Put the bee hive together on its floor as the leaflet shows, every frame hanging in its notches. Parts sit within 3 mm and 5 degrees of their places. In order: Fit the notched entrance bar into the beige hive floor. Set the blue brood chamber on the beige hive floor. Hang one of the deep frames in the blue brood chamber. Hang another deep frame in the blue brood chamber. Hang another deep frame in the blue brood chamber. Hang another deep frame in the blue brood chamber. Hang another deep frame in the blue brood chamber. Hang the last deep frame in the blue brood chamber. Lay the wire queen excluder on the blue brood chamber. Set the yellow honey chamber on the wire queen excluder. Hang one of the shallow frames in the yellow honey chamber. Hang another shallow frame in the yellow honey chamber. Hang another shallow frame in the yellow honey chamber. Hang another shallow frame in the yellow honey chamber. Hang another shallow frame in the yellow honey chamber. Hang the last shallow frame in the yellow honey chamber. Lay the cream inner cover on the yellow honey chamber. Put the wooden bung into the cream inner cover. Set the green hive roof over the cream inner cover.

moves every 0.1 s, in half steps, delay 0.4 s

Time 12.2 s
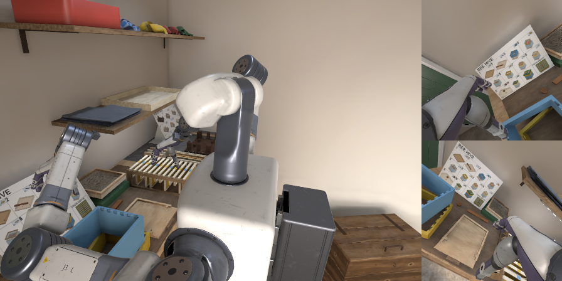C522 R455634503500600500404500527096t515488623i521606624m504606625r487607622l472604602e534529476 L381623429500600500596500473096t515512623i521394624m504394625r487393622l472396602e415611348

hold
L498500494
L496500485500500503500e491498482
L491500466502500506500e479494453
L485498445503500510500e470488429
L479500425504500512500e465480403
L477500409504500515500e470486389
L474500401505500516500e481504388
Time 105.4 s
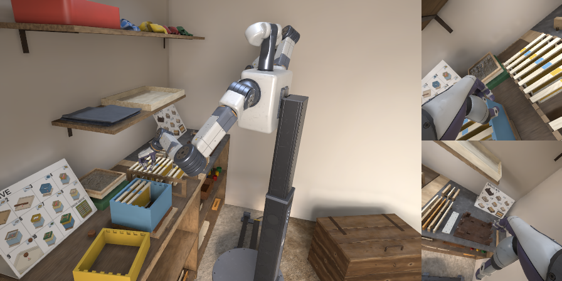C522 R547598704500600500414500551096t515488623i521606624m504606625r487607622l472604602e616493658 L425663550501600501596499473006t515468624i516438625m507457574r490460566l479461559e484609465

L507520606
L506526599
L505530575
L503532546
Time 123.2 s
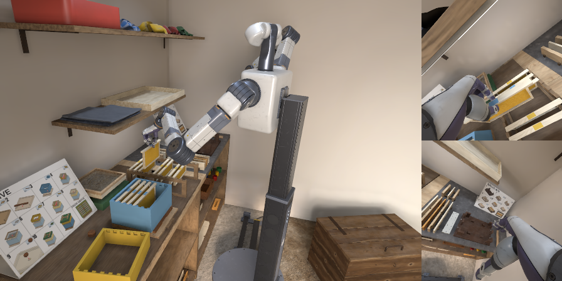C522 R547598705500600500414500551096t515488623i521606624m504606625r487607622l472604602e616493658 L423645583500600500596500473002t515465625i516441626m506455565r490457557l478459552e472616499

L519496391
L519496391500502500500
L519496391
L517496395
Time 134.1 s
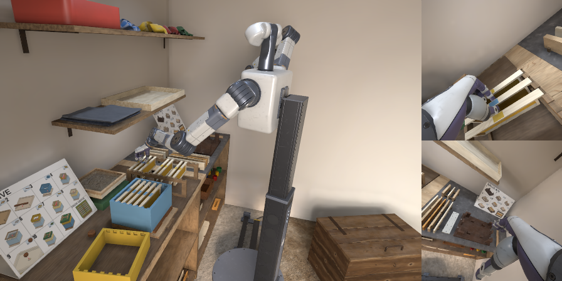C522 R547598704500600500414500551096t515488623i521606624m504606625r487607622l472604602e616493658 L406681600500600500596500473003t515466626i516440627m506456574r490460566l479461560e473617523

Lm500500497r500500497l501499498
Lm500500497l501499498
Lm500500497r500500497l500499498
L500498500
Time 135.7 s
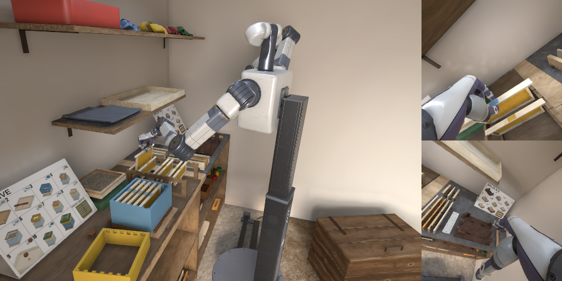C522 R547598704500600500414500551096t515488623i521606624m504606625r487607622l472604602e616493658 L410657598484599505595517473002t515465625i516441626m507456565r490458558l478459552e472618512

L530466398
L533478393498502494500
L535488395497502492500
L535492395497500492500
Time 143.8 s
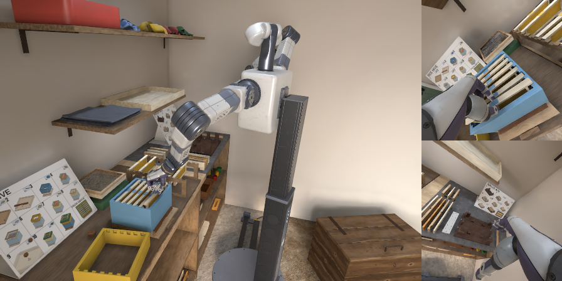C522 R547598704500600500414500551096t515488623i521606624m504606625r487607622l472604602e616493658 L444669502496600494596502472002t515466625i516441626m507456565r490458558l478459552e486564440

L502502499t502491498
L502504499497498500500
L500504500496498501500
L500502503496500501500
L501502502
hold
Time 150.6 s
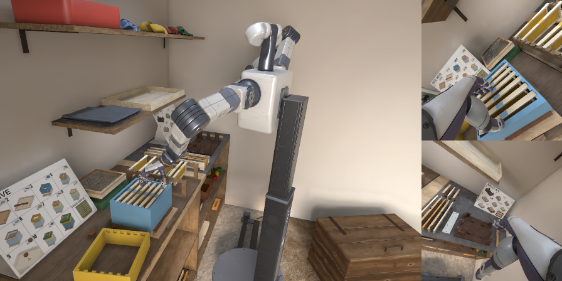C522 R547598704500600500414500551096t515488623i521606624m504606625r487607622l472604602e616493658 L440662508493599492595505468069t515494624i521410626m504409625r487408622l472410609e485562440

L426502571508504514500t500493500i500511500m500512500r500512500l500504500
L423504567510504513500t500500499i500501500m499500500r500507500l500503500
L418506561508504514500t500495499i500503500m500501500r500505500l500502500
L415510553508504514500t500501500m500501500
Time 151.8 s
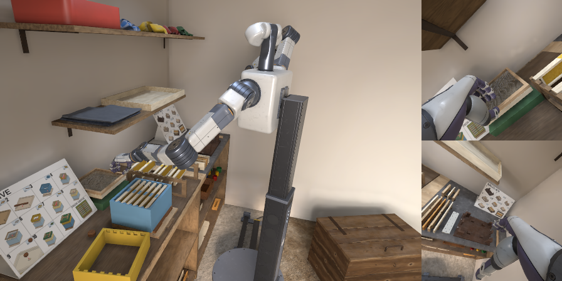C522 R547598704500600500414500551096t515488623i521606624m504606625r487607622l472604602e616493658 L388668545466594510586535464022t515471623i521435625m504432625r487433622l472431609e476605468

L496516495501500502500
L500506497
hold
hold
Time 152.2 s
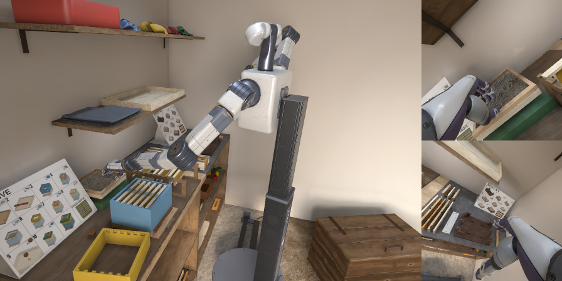C522 R547598704500600500414500551096t515488623i521606624m504606625r487607622l472604602e616493658 L378678547461591514583542464020t515470624i521436625m504434625r487433622l472431609e476613481

L499508498
L500520497
L502528499
L502530499
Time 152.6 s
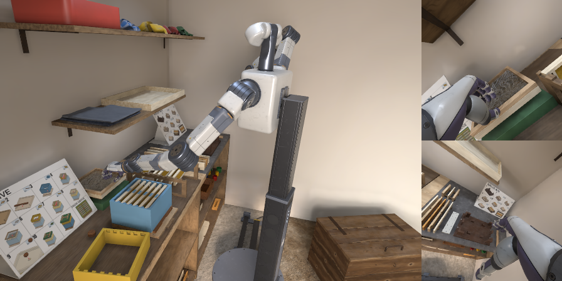C522 R547598704500600500414500551096t515488623i521606624m504606625r487607622l472604602e616493658 L378679546460591514583542464023t515472625i521435625m504434625r487433622l472431609e477614482

L500526500
L500518500
L500510500
hold
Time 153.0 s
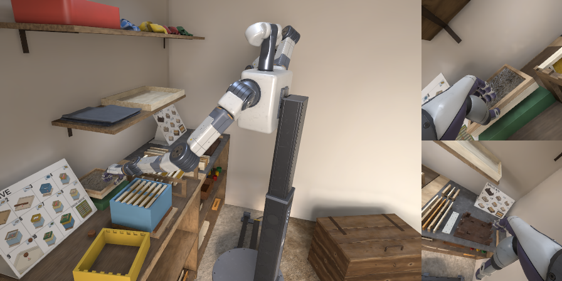C522 R547598704500600500414500551096t515488623i521606624m504606625r487607622l472604602e616493658 L378684546461591514583542464023t515472625i521435625m504434625r487433622l472431609e478617485

L500500500
Lt500494500i500504500m500505500r500506500l500505500
hold
Lt500494500i500505500m500505500r500506500l500505500
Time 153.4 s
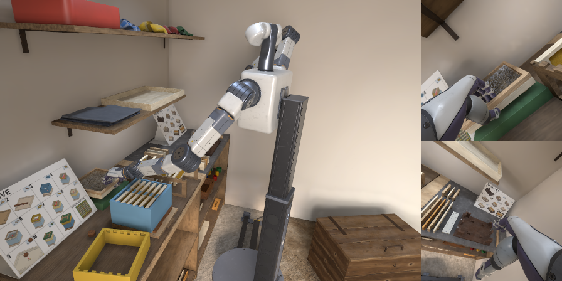C522 R547598704500600500414500551096t515488623i521606624m504606625r487607622l472604602e616493658 L378687546460591514583542464023t515472625i521435625m504434625r487433622l472431609e479619488

Lt500495500i500505500m500505500r500506500l500506500
Lt500499500i500505500m500505500r500506500l500506500
Li500499500m500505500r500506500l501506500
Li500499499m500506499r500501499l501506500
Lm500506499l500505500
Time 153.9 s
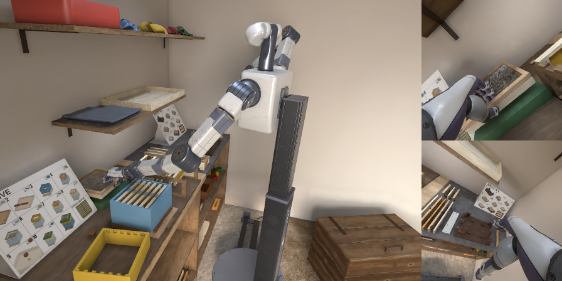C522 R547598704500600500414500551096t515488623i521606624m504606625r487607622l472604602e616493658 L378687546460591514583542464014t515467625i521438625m504438625r487439622l472436609e479619488

Lm500507499
Lt500496499m501502499r500501500l500499500
Lt501484495i500505498m501504497r500501500
Lt502473490i499511497m501507496r501503499
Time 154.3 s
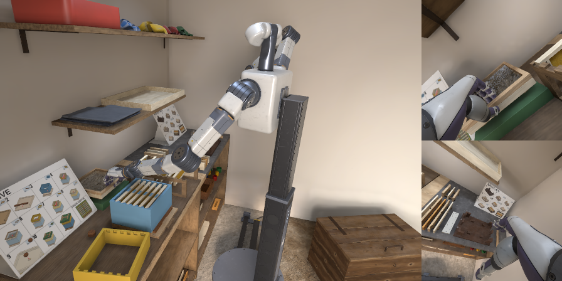C522 R547598704500600500414500551096t515488623i521606624m504606625r487607622l472604602e616493658 L378687546460591514583542464012t515468625i521439626m504442626r487443623l473443609e479619488

Lt503467486i499515495m501511495r501505498
Lt503469486r501506498
Li500515494
L498504501500500500500m500512494
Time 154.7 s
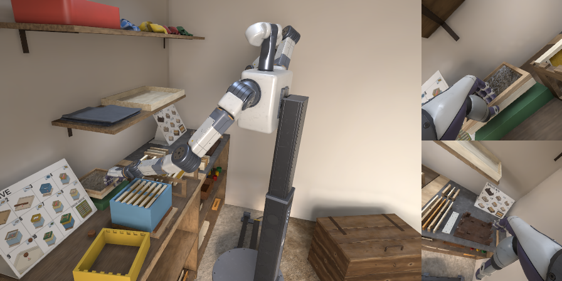C522 R547598704500600500414500551096t515488623i521606624m504606625r487607622l472604602e616493658 L378687546460591514583542464010t515466625i521439625m504442626r487442622l472445609e479619488

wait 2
L498496501
L498488501500500500500
L498474501
L499466498
L502468499t501472487i498516494m501511496r500505498
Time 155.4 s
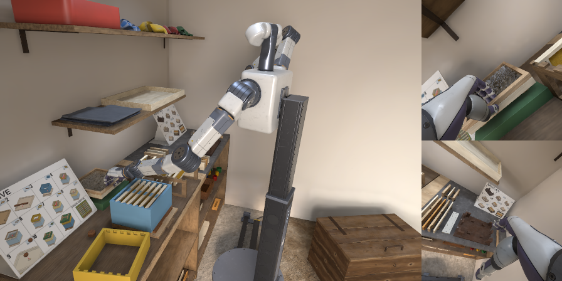C522 R548598704500600500414500551096t515488623i521606624m504606625r487607622l472604602e616493658 L379687546460591514583542464007t516464624i522440625m504442626r488443622l472444610e479619488

L502476499
L501488502
Lt500472487i500518493m500511495
hold
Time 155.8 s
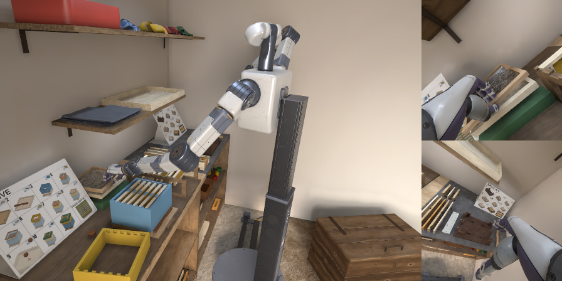C522 R547598704500600500414500551096t515488623i521606624m504606625r487607622l472604602e616493658 L378682546460591514583542464007t517463624i522439625m504443625r488444622l472444610e478616484

hold
Lt498472487
hold
L500498500
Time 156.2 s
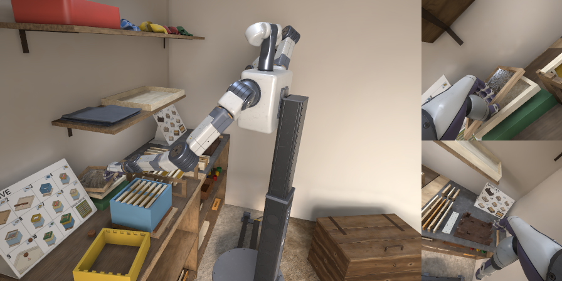C522 R547598704500600500414500551096t515488623i521606624m504606625r487607622l472604602e616493658 L378680546461591514583542464007t518463624i520438625m504443626r487446621l472444610e477615482

hold
Lt497472488
L499498498
hold
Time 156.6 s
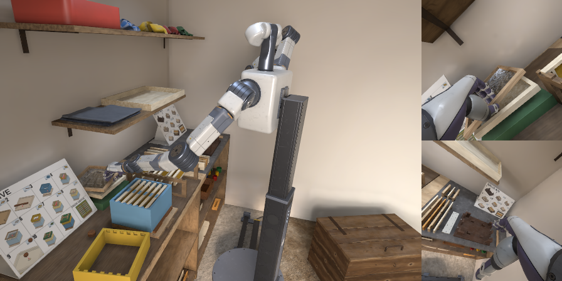C522 R547598704500600500414500551096t515488623i521606624m504606625r487607622l472604602e616493658 L378680546461591514583542464007t518463624i520438625m503444626r487446621l472444610e477615482

L500498500
L503494500t497472487
L507484502501502502500e496488485
L518468501501504502500e499478466
L534450499500506503500
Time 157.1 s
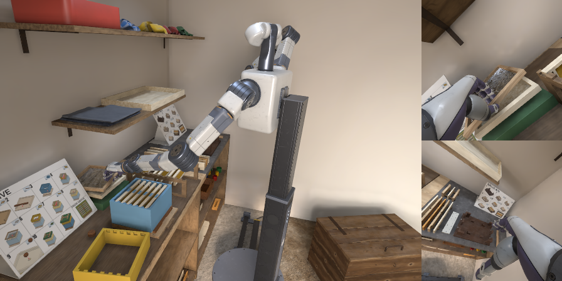C522 R547598704500600500414500551096t515488623i521606624m504606625r487607622l472604602e616493658 L378680546461591514583542464007t517463624i520439625m503443626r487446621l472444610e477615482

L556444494500508503500t496472487
L575446489501510502500
L588456480500510500500
L595466469498508501500
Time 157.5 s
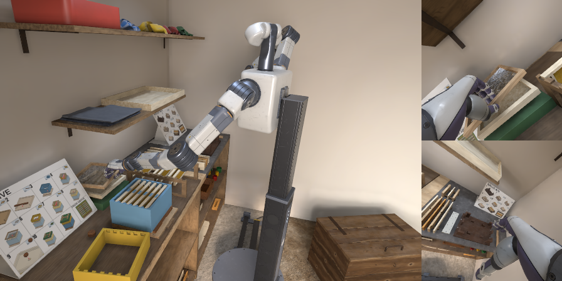C522 R547598705500600500414500551096t515488623i521606624m504606625r487607622l472604602e616493658 L381675546460591515582542462007t517463624i520439625m503443626r487446621l472444610e476612478

L592476456500508503500t495473487m501511494e544458423
L588482444
L584486435498504501500
L580490430498504501500
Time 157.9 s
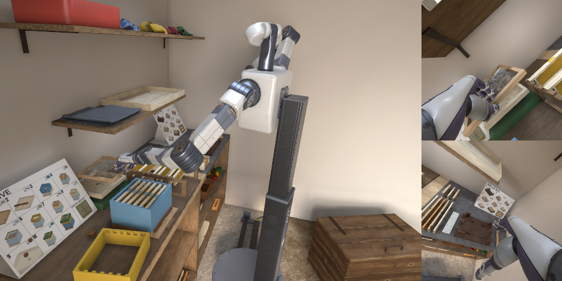C522 R547598704500600500414500551096t515488623i521606624m504606625r487607622l472604602e616493658 L398664543461590517579543457007t517463624i520439625m503443626r487446621l472444610e481605463

L579490426498504501500e540428441
L578492424498502501500e516404452
L577496423497502502500e479378470
L574498425497502502500e440366501
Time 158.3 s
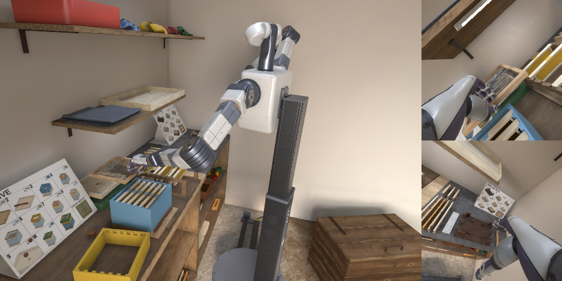C522 R547598704500600500414500551096t515488623i521606624m504606625r487607622l472604602e617493658 L417661531460590518577543453007t516464624i520439625m503444626r487445621l472444610e492595447

L572500429498502501500
L567506430498502501500
L557516440497502502500
L541524455
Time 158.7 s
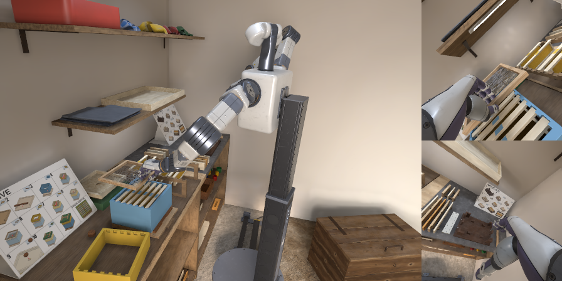C522 R547598704500600500414500551096t515488623i521606624m504606625r487607622l472604602e616493658 L434659515459590517576543451007t515464624i520440625m503444626r487445621l472444610e495575437

L525528470
L511526484
L502518496
hold
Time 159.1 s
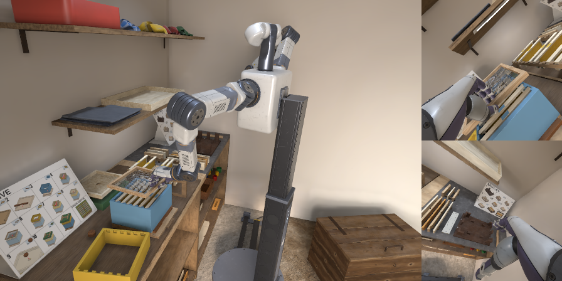C522 R547598705500600500414500551096t515488623i521606624m504606625r487607622l472604602e616493658 L447661502459590517574543449007t515464624i520440625m503444626r487445621l472444610e482556442

hold
hold
hold
L501500494500500500500
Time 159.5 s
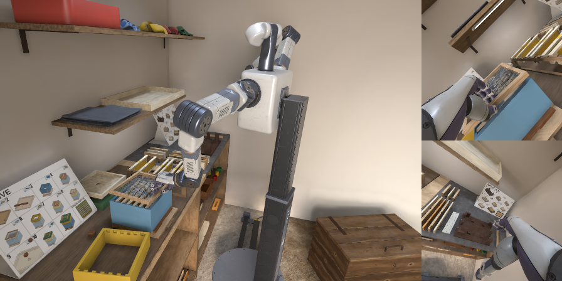C522 R547597704500600500414500551096t515488623i521606624m504606625r487607622l472604602e616493658 L450666499459590516574543449007t515464624i520440625m503444626r487445621l472444610e487562439

L497502490499500498500
L493502488499500496500
L493502488498500494500t495472488
L496502488
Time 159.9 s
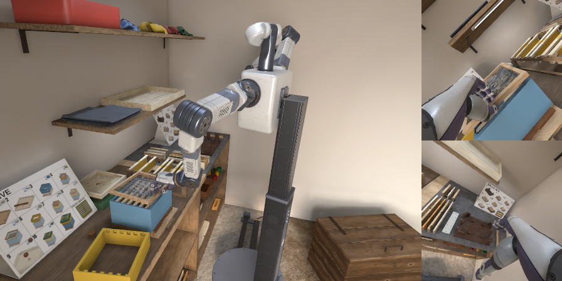C522 R547598704500600500414500551096t515488623i521606624m504606625r487607622l472604602e616493658 L450666500459590516574543449007t515464624i520440625m503444626r487445621l472444610e487562439

L497502490498500497500
L497500492
L498498497500500500500
hold
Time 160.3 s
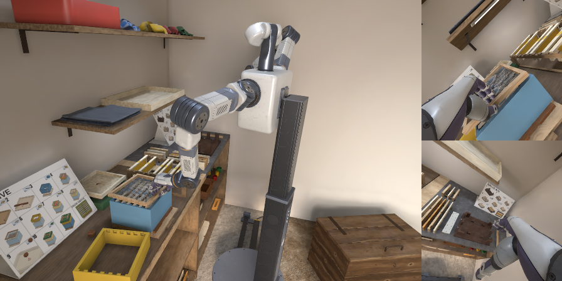C522 R547598704500600500414500551096t515488623i521606624m504606625r487607622l472604602e616493658 L449666497462591515576540449007t515464624i520440625m503444626r487445621l472444610e485559440

hold
hold
hold
L498498494500500500500
L495496486500500497500t498471487i500514494m502510495
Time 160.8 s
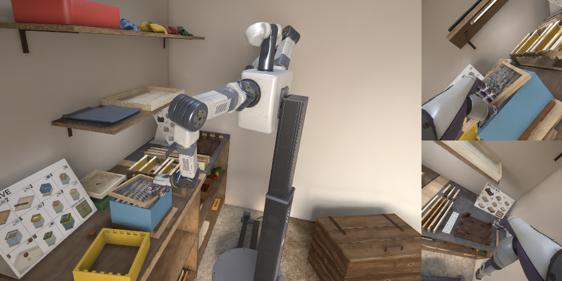C522 R547598704500600500414500551096t515488623i521606624m504606625r487607622l472604602e616493658 L448667495464592514576538448007t514465625i520441625m503444626r487444622l472444610e483558441

L492496483499500496500
L491498485
hold
L498498497
hold
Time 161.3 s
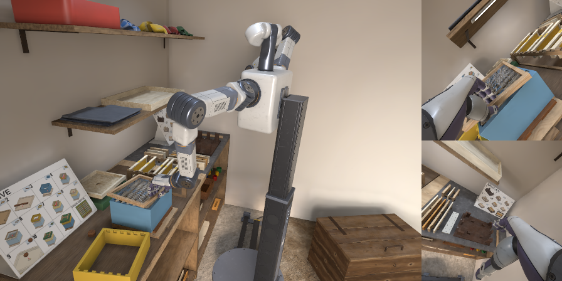C522 R547598704500600500414500551096t515488623i521606624m504606625r487607622l472604602e616493658 L447666494465593514577537448008t514465625i521441625m503444626r487444622l472444610e482556442

hold
hold
hold
L501500502r501507497
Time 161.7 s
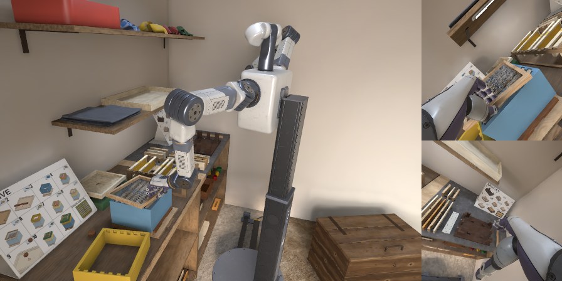C522 R547598704500600500414500551096t515488623i521606624m504606625r487607622l472604602e616493658 L446666492466593514577536448007t514465625i521441625m504443626r487444622l472444610e480554444

hold
L500500500500500500500
L500500500
hold
Lt499471487
L500500497
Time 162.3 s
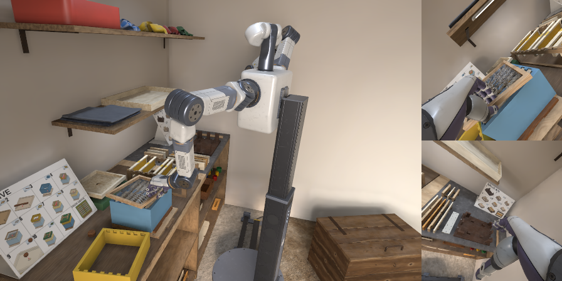C522 R547598704500600500414500551096t515488623i521606624m504606625r487607622l472604602e616493658 L447666492466593514577536448007t514465625i521441625m504443626r487444622l472444610e480554444

L497502490
L494506489
L498510494
L501510502
L502508506500496500500
L503504510501494502500
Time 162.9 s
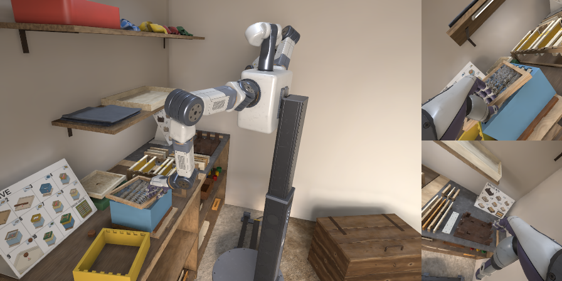C522 R547598704500600500414500551096t515488623i521606624m504606625r487607622l472604602e616493658 L446667491466593513577536448007t514465625i521441625m504443626r487444622l472444610e480554444

L507502512503494500500
L508502514502492499500
L507502515502492499500t500472488m500510495
L505502514501492502500
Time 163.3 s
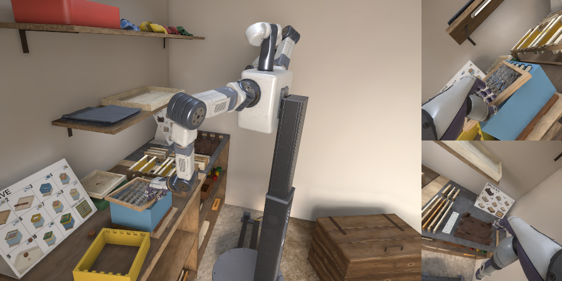C522 R547598704500600500414500551096t515488623i521606624m504606625r487607622l472604602e616493658 L446669491466593513578536449007t514465625i521441625m504443626r487444622l472444610e483557442

L505504514501494502500
L505502514502494499500
L505502514502492499500
L507502515503492500500
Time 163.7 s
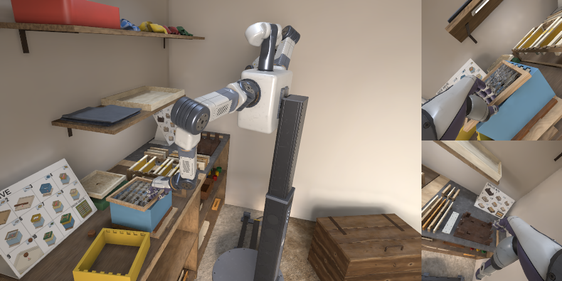C522 R547598704500600500414500551096t515488623i521606624m504606625r487607622l472604602e616493658 L447669494466593512581536454007t514465625i521441625m504443626r487444622l472444610e486560440

L507502515503492500500
L505502514500494500500
L504502512500494500500
L503502508
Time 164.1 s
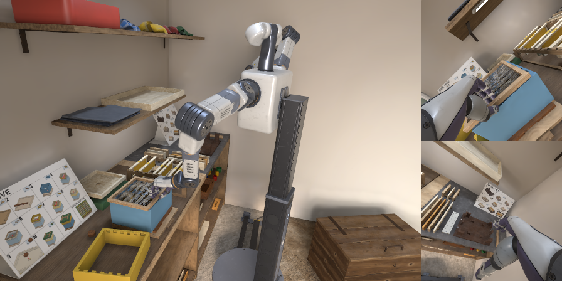C522 R547598704500600500414500551096t515488623i521606624m504606625r487607622l472604602e616493658 L448670497466593511584536458007t515465625i521441625m503444626r487445621l472444610e489564438

L502502503
hold
hold
L501494502
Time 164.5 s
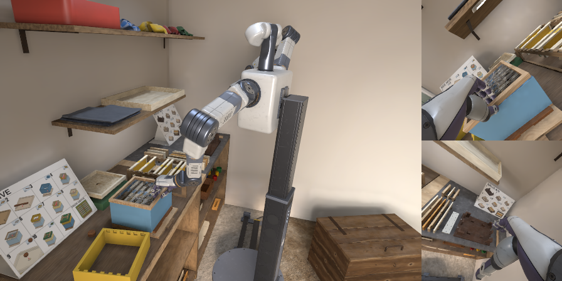C522 R547598704500600500414500551096t515488623i521606624m504606625r487607622l472604602e616493658 L449671499465593510585536462007t515465625i521441625m503444626r487445621l472444610e493568437

L501486502
L498480501
L499482498
L500488500
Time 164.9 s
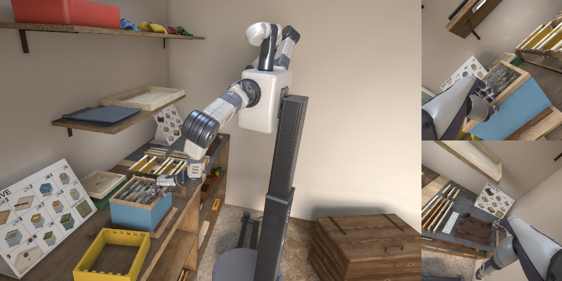C522 R547598704500600500414500551096t515488623i521606624m504606625r487607622l472604602e616493658 L450671500465593510586536464007t515465625i521441625m503444625r487445621l472444610e493569436

L500496500501498502500
hold
hold
hold
